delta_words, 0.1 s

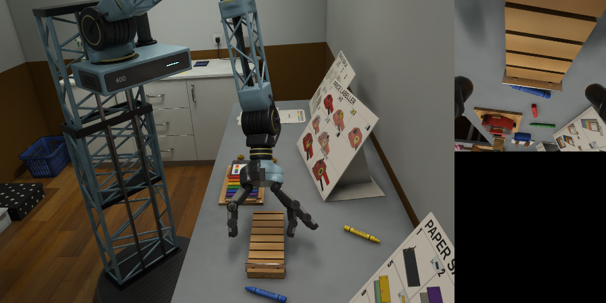R 32 620 792, -7 84 -54, 100 6 -4, 122, tips 0 -74 176, 30 125 157, 0 71 178, -30 124 157. Camera 704, -4 44 90, 100 9 0

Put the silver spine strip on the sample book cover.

R right 3 down 16 near 41 tipnear 4 cw 4 tipright 3 open 1t500499500i500501500m500500500
